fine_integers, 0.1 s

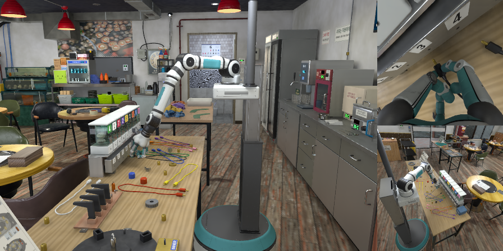R 642 375 880, 53 0 -85, -85 -1 -53, 39, tips 0 28 100, 13 -1 144, 16 22 108, -16 22 108, -13 0 143. Base. Camera 138 2019 1418, 10 -97 -21, -100 -10 -1
64185,37458,87964,-19182,18910,-5474,3887,0,2764,9971,1335,-96,14371,1584,2214,10800,-1606,2225,10827,-1317,-29,14347,0,0,0

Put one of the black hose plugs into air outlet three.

65765,37527,86998,-19164,18882,-5453,3895,0,2755,9980,-200,109,13465,1580,2219,10803,-1606,2232,10827,281,93,13427,-1,1,0
